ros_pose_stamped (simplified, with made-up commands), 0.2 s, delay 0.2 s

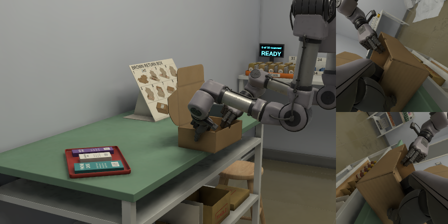R 441 -129 894, 49 5 -87, 6 99 9, 3, tips 14 47 121, 22 65 123, 5 65 124, -12 42 54, -28 40 51. L 462 129 895, 47 -14 -87, 8 99 -11, 3, tips 13 -48 121, 22 -66 124, 5 -67 124, -12 -43 55, -28 -40 51. Base. Camera -279 1768 1379, 46 -87 -21, -88 -47 0
right_pose: {position: {x: 0.4410, y: -0.1294, z: 0.8941}, orientation: {x: 0.041, y: 0.966, z: 0.035, w: 0.254}}
right_gripper: {position: 0.0030}
right_thumb: {thumb_x: 0.0137, thumb_y: 0.0469, thumb_z: 0.1207}
right_index: {index_x: 0.0221, index_y: 0.0647, index_z: 0.1235}
right_middle: {middle_x: 0.0050, middle_y: 0.0651, middle_z: 0.1235}
right_ring: {ring_x: -0.0118, ring_y: 0.0422, ring_z: 0.0540}
right_little: {little_x: -0.0277, little_y: 0.0399, little_z: 0.0508}
left_pose: {position: {x: 0.4623, y: 0.1286, z: 0.8952}, orientation: {x: 0.026, y: 0.967, z: -0.065, w: 0.246}}
left_gripper: {position: 0.0029}
left_thumb: {thumb_x: 0.0133, thumb_y: -0.0483, thumb_z: 0.1208}
left_index: {index_x: 0.0222, index_y: -0.0657, index_z: 0.1244}
left_middle: {middle_x: 0.0050, middle_y: -0.0666, middle_z: 0.1244}
left_ring: {ring_x: -0.0118, ring_y: -0.0430, ring_z: 0.0551}
left_little: {little_x: -0.0277, little_y: -0.0401, little_z: 0.0508}
base: {forward: 0.0000, left: 0.0000, turn_left: 0.000}

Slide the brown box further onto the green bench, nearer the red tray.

right_pose: {position: {x: 0.4359, y: -0.1287, z: 0.8905}, orientation: {x: 0.037, y: 0.970, z: 0.025, w: 0.241}}
right_gripper: {position: 0.0001}
right_thumb: {thumb_x: 0.0206, thumb_y: 0.0779, thumb_z: 0.1010}
right_index: {index_x: 0.0210, index_y: 0.0519, index_z: 0.1192}
right_middle: {middle_x: 0.0050, middle_y: 0.0477, middle_z: 0.1161}
right_ring: {ring_x: -0.0116, ring_y: 0.0424, ring_z: 0.0560}
right_little: {little_x: -0.0274, little_y: 0.0397, little_z: 0.0512}
left_pose: {position: {x: 0.4589, y: 0.1289, z: 0.8941}, orientation: {x: 0.027, y: 0.969, z: -0.057, w: 0.238}}
left_gripper: {position: 0.0000}
left_thumb: {thumb_x: 0.0206, thumb_y: -0.0790, thumb_z: 0.1006}
left_index: {index_x: 0.0211, index_y: -0.0485, index_z: 0.1188}
left_middle: {middle_x: 0.0050, middle_y: -0.0485, middle_z: 0.1166}
left_ring: {ring_x: -0.0117, ring_y: -0.0433, ring_z: 0.0557}
left_little: {little_x: -0.0273, little_y: -0.0394, little_z: 0.0514}
base: {forward: 0.0000, left: -0.0002, turn_left: -0.001}
